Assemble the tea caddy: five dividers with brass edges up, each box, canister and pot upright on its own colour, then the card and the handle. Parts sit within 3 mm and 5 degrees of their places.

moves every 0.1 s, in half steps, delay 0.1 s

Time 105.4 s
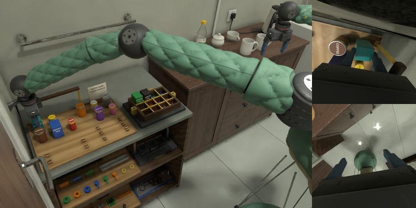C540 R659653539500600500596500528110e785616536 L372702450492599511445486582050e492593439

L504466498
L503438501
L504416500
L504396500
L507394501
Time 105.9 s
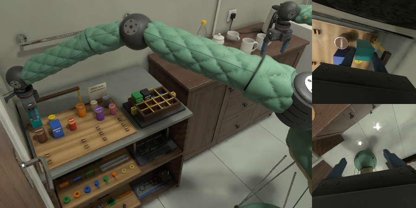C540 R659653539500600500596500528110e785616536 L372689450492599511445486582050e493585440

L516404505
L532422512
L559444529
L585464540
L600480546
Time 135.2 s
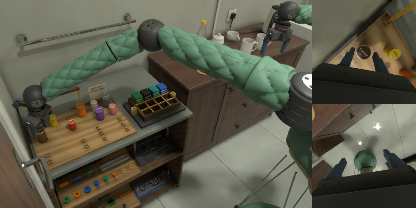C540 R659653539500600500596500528110e784616536 L382704435479597507533500595054e505598462

hold
L504494498500500500482
hold
hold
hold
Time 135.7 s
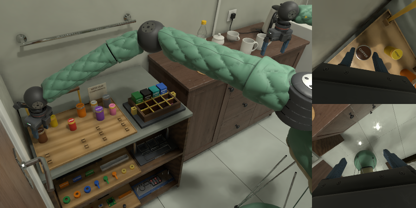C540 R659653539500600500596500528110e784616536 L382705435479597507533500595041e505599462

hold
L501496497500500500493
L501496497500500500504
hold
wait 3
L502482499e499500498
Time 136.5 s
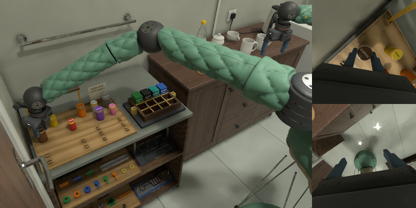C540 R659653539500600500596500528110e784616536 L382705435479598508533500595041e505599461

L502466499
L504436498
L506410499
L512400505
L521402509
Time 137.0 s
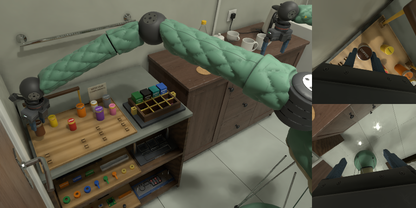C540 R659653539500600500596500528110e784616536 L382692435479597508533500595041e506591462

L548418522
L576440536
L597462545
L605478548
L606490549e578472565
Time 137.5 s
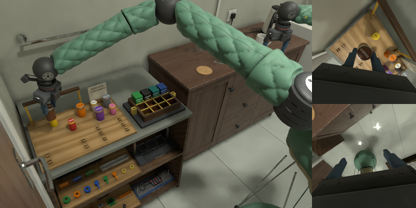C540 R659653539500600500596500528110e784616536 L399676443478597508533500595041e520576474

L606496549
L605498548
L605498548
L606498549
L609498550e591488551
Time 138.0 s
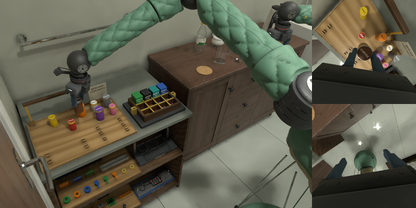C540 R659653539500600500596500528110e784615536 L426675455478597507533500595041e542567488

L607498551e593486545
L605496548
L605496548
L604496549
L604496549e600498534
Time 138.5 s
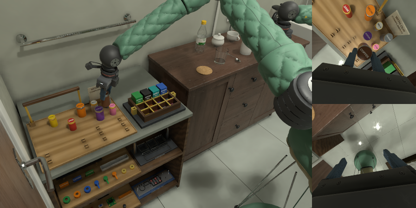C540 R659653539500600500596500528110e784616537 L454676468479597507533500595041e567561499

L603498547e599496528
L603500547e600498525
L605506548e604506523
L597518545499500498500e594518522
L592536544e584528521
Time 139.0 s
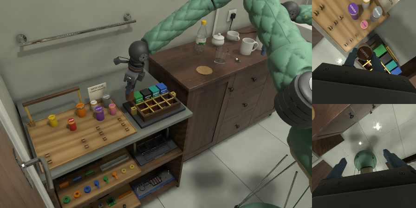C540 R660653539500600500596500528110e784615537 L484677482479597507533500595041e599558506

L566552530
L538560516
L514550504
L502532499
hold
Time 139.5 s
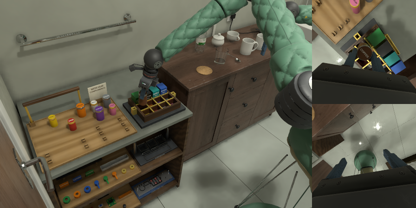C540 R659653539500600500596500528110e784615537 L494689486479598507533500595041e606564508

L501502497
hold
hold
hold
hold
L496500497
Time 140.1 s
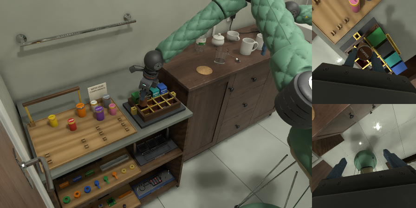C540 R660653539500600500596500528110e784615536 L494690486479598507533500595041e606566509

L495500496
L495500496
hold
hold
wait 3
L498506496502500499500
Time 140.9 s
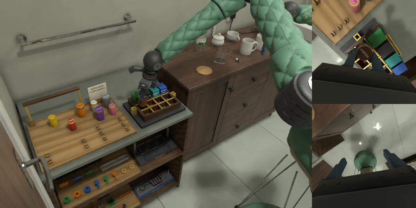C540 R660653539500600500596500528110e784615537 L493691486479598507533500595041e605566509

L498512496
L498518496
L501518497
L500524496
L498528496
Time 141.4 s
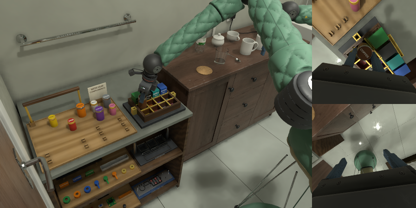C540 R660653539500600500596500528110e784615537 L493695486480598507533500595041e603568509

L498532496
L499530498
L499522498
L499512498
L501504497e494508501
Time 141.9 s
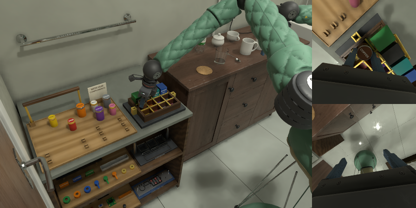C540 R660653539500600500596500528110e784615537 L493702486480598507532500595041e601574511

hold
hold
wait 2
L499500498500500500510
L499500498500500500505
hold
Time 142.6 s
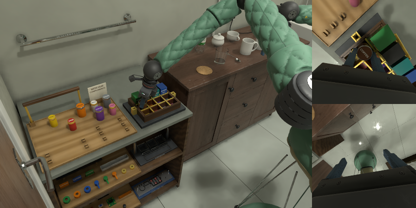C540 R660653539500600500596500528110e784615537 L493702486479598507533500595041e601573511

hold
hold
hold
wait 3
L499488498
L498474496
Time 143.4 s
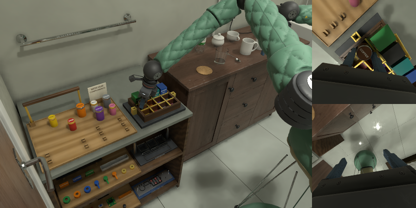C540 R660653539500600500596500528110e784615536 L493702486479598507533500595046e601573511

L498454496
L494440497
L472440495
L447456490
L418478487e432502491
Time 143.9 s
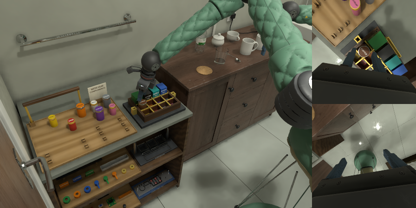C540 R660653539500600500596500528110e784615537 L488689485479598507533500595046e600566508

L399490486500500500508
L391498484
L391498484
L394498485
L394496485e413532481
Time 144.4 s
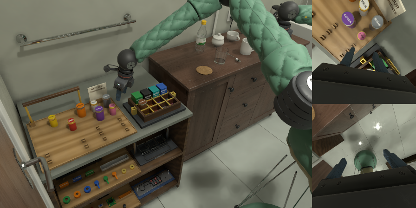C540 R659653539500600500596500528110e784615536 L461688483480598507533500595054e577570505

L394496485
L394498485
L394498485
L395498486
L397502485501502502500
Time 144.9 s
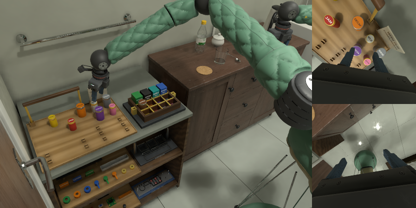C540 R659653539500600500596500528110e784615536 L436689480480598507533500595054e558576500

L404506486e422546465
L431520490
L455530493
L480532497
L497520499
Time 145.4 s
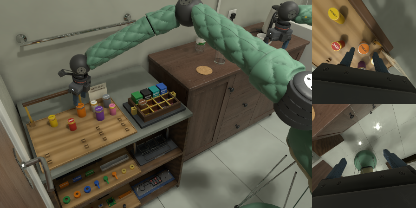C540 R659653539500600500596500528110e784615536 L416695478480598508533500594054e539586492

L504508498
L504500498
hold
hold
hold
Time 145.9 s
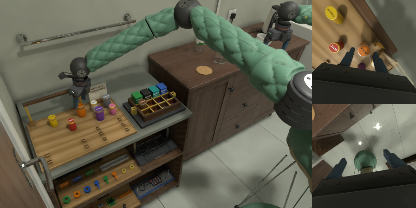C540 R659653539500600500596500528110e784615536 L416697478479598508533500594054e539587492

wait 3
L504494498
L506492499
L507492501
hold
hold
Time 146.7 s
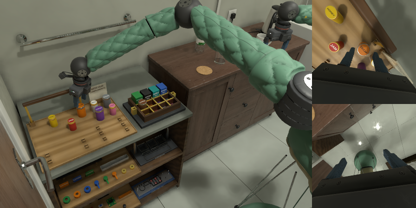C540 R659653539500600500596500528110e784615536 L416696479479598508533500594054e540587492

hold
L502506499499500503500
L502516499
L503528501
L503534501
L504528498
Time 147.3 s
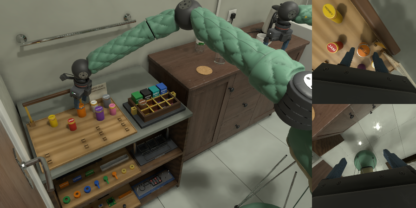C540 R659653539500600500596500528110e784615536 L416701479478597507533500594054e539591492

L504516498
L502504499
L502498499
hold
L502496499500498500483
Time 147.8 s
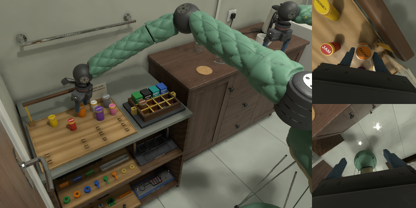C540 R659653539500600500596500528110e784615536 L416705479478597507533500594054e539593492

hold
L502496499500500500500
hold
L503494496500500500493
hold
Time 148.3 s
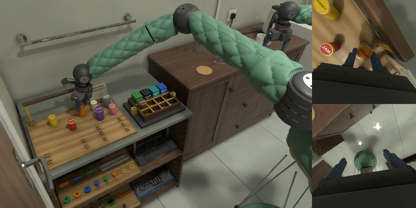C540 R659653539500600500596500528110e784615536 L416705479479597507533500594041e539593492

hold
hold
L502484499
L502468499
L502440499
L504416500
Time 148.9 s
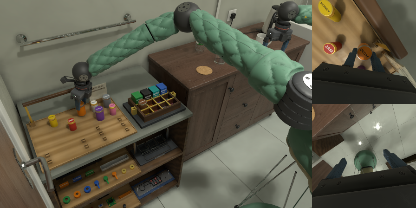C540 R659653539500600500596500528110e784615536 L416701479479597507533500595041e539591492

L504402500e515458503
L504400500e514456501
L516416500
L531436503
L562460510
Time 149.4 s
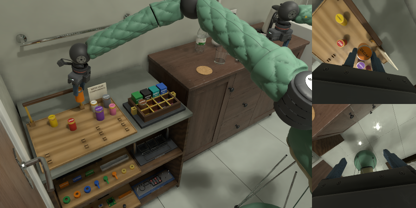C540 R659653539500600500596500528110e784615536 L418680479479597507533500595041e544577493

L591474517
L611488520
L612492519e587482535
L612496519
L610498518
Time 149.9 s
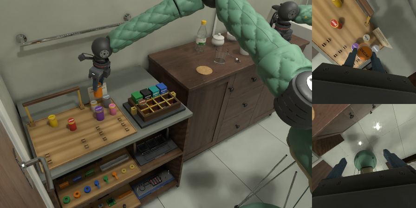C540 R659653539500600500596500528110e784615536 L443675483478597507533500595041e564569500

L610498518
L612498519e597490525
L612498519
L611496520
L610498518
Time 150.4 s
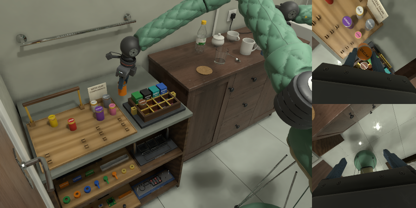C540 R659653539500600500596500528110e784615537 L472675488478597507533500595041e589562506

L607498517e599500510
L605500518502500499500e596496505
L600506516e580480496
L582522513e547474490
L554536507e508474489
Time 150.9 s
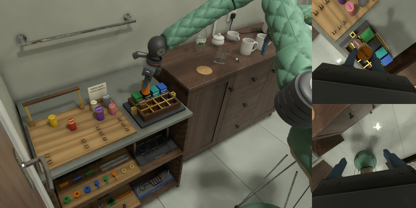C540 R660653539500600500596500528110e784615537 L501677493478597508533500595041e617556506

L526552502e475488495
L507558501e463510504
L499548498e476526511
L501530497
L501512497
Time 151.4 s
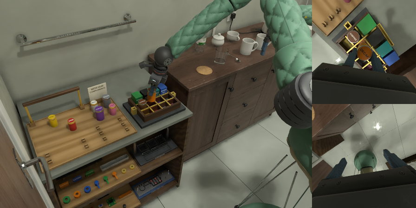C540 R659653539500600500596500528110e784615537 L504689493479597507532500595041e612555505

hold
hold
hold
hold
hold
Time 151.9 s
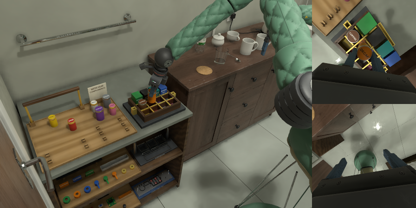C540 R660653539500600500596500528110e784615537 L505690493478597508533500595041e612556506

hold
hold
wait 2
L495500496
hold
L496500497
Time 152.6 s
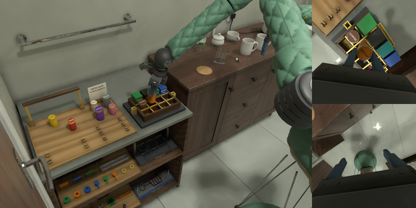C540 R660653539500600500596500528110e784615537 L504690493478597508533500595041e612556506

hold
hold
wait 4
L498506496
L497514495499500498500
L497518495
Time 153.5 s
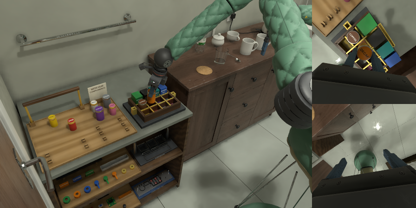C540 R660653539500600500596500528110e784615537 L504691493478597508533500595041e611557506

L498520496
L499524498
L499528498
L499530498
L501530497
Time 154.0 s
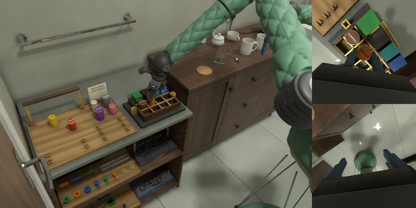C540 R660653539500600500596500528110e784615537 L504697493479598507532500595041e609561508

L501522497
L499514498
hold
L500500496502500499504
hold
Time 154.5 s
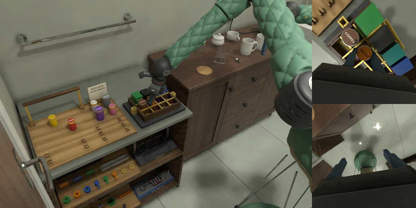C540 R660653539500600500596500528110e784615537 L504702493479597507533500595041e608565509

hold
hold
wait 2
L499502498500500500510
L499502498500500500505
hold
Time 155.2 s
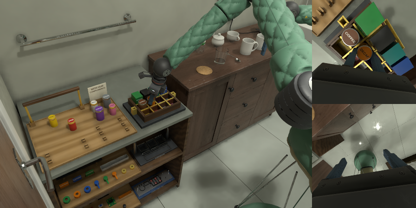C540 R660653539500600500596500528110e784615537 L504702493479598507533500595045e607565509

L498498496
hold
hold
hold
L499486498
L499472498
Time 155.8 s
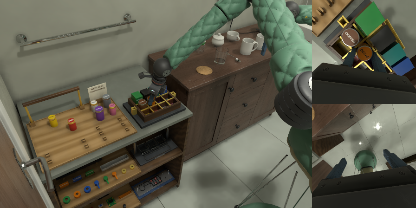C540 R660653539500600500596500528110e784615537 L504703493479598507533500595046e607565509

L498448496e509470491
L492428493e509458486
L468424488e491464487
L443436479500500500508e465478490
L416456471e436494491
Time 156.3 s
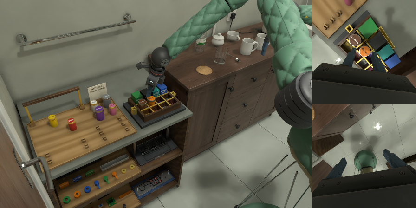C540 R660653539500600500596500528110e784615537 L500687492479597508533500595046e609556505

L401472467e417508493
L396486463e410518494
L393490462e405522492
L399496464e408528490
L398498462e407532487
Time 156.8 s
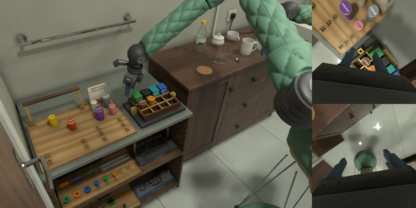C540 R659653539500600500596500528110e784615537 L474682484479598507533500595054e587554502

L398504462e411538487
L399508464e410544485
L402520466e412552484
L410532469e415556482
L435546476e434558488
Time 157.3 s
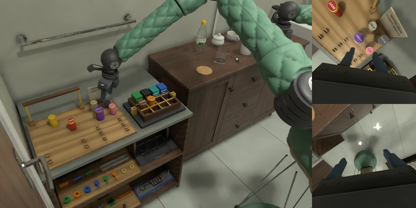C540 R659653539500600500596500528110e784615536 L445687475480598507533500595054e559563496

L462552484e454556495
L487540493e477548503
L498524496e491532505
hold
L504500498
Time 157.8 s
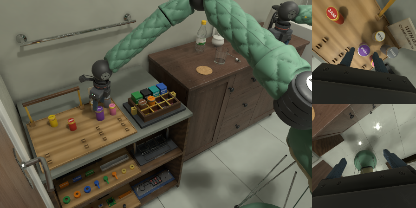C540 R659653539500600500596500528110e784615536 L440697473479598507533500595054e552570495

hold
hold
L502496499
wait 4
L504494498
L504494500
hold
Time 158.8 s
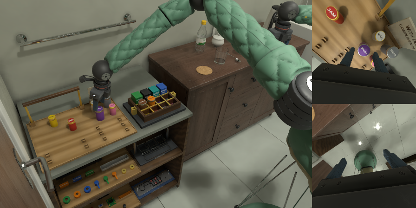C540 R659653539500600500596500528110e784616537 L440697473479597508533500595054e551570495

hold
hold
L502506499498502501500
L503518501
L503530501
L502534499
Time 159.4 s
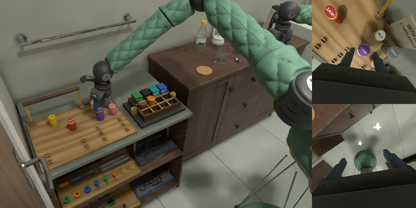C540 R659653539500600500596500528110e784616537 L440698474479597507533501594054e552572496

L501528497
L501516497
L503506496
hold
hold
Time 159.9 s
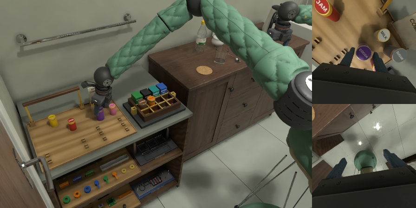C540 R659653539500600500596500528110e784615537 L440705474479597507533501594054e550576496

L502496499501500502483
hold
hold
hold
L504496498500500500493
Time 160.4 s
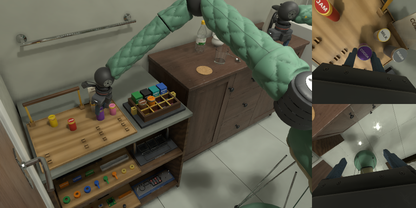C540 R659653539500600500596500528110e784616537 L441705474478597507533500594041e550576496

hold
L502496499500500500504
hold
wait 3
Le494500497
Le484486488
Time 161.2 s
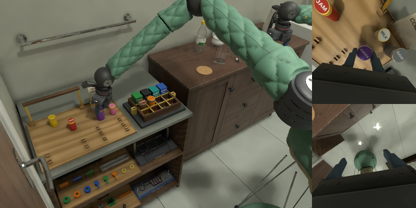C540 R659653539500600500596500528110e784616537 L440705474478597507533501594041e550576496

L501496497e479478482
Le478478480
L501490497
L502478499
L504456500
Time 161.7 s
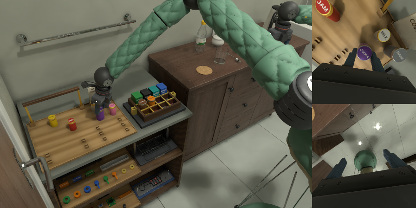C540 R659653539500600500596500528110e784615536 L440705474478597507533500594041e545568491

L503430501
L502410499
L503404496
L509410500
L525430509
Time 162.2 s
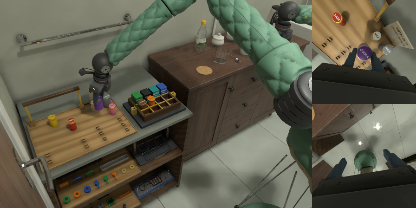C540 R659653539500600500596500528110e784615536 L441685474478597507533500594041e551558491

L549454519
L577472529
L596484534e581486529
L606492536e586488529
L603496535e586494529
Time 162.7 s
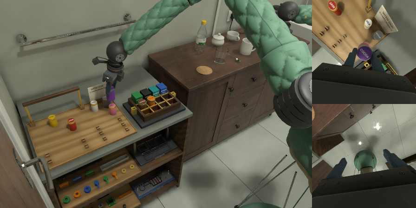C540 R659653539500600500596500528110e784615537 L458677480478597507533501594041e568549495

L602496538e590498528
L604498537501500497500
L604498537
L601498536e595504519
L602498538e593498511
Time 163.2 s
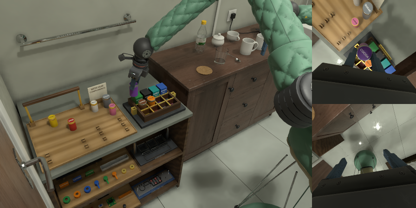C540 R660653539500600500596500528110e784615537 L488677491479597507533500594041e597544499

L600498537e581490502
L601500536e585494502
L590510531e577510508
L570524524e550518509
L545542516e499504503
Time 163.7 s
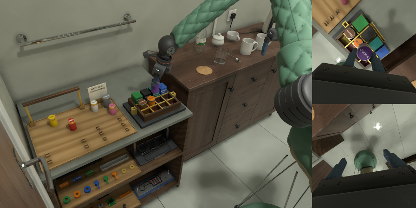C540 R660653539500600500596500528110e784615537 L510678499478597507533500594041e615541499

L519552506e463508504
L502550499e461522512
L500538496
L501518497
L504506498
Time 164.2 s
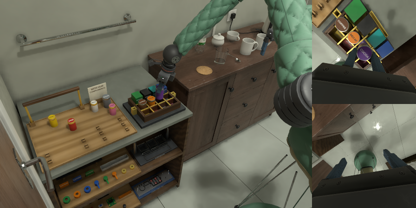C540 R659653539500600500596500528110e784615537 L515690500479598507533500594041e611542500

hold
hold
hold
hold
hold
